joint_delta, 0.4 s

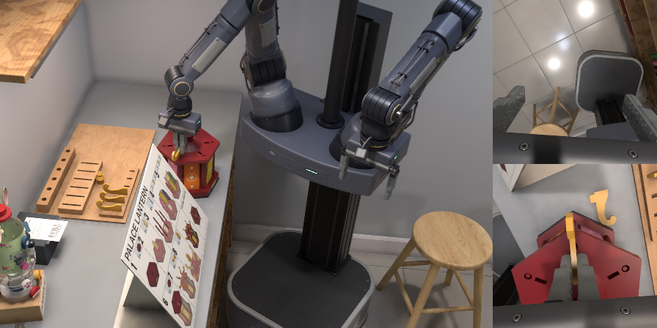R joints -45 40 -70 120 28 41 -54, 374 -269 173, 0 0 -100, 28 -96 0, 5. L joints 2 -1 0 114 -22 67 7, 344 285 310, 0 0 -100, 0 -100 0, 110. Torso joints 586. Base. Camera 1508 696 1292, -66 -43 -62, -58 82 5

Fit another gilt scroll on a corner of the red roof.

R514505515504508485495495 B500500500
